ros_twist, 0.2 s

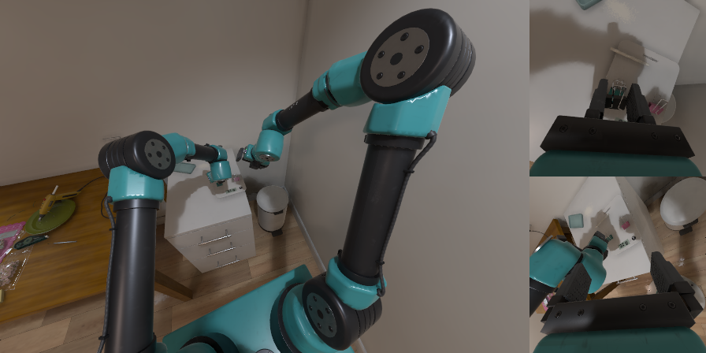R 556 -198 990, 61 16 -78, -34 -83 -44, 94. L 713 -51 803, 66 12 -75, 18 -98 0, 32. Camera 42 -32 1499, 60 -27 -75, -41 -91 0

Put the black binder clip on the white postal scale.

right_twist: {linear: {x: 0.000, y: 0.000, z: 0.000}, angular: {x: 0.00, y: 0.00, z: 0.00}}
right_gripper: {position: 0.094}
left_twist: {linear: {x: 0.125, y: -0.198, z: 0.000}, angular: {x: 0.01, y: 0.00, z: -0.49}}
left_gripper: {position: 0.026}
